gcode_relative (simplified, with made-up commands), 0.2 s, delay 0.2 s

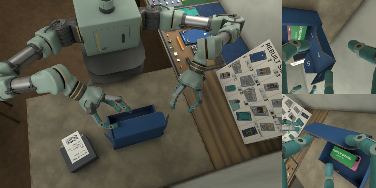R 498 -63 1122, 50 69 -52, 3 -62 -79, 68, tips 0 -43 147, 36 20 147, -36 21 147. L 506 183 1067, 53 -45 -71, 67 75 2, 75, tips 0 46 146, 40 -23 147, -39 -23 146. Base. Camera 710 -94 1769, -38 18 -91, 29 96 7

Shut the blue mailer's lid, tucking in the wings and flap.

T1 G91 G1 X13.7 Y-16.5 Z0.3 A-1.0 B13.3 C-4.6 S76.1
T2 G91 G1 X11.9 Y-3.9 Z9.4 A1.8 B-0.6 C-13.4 S76.2
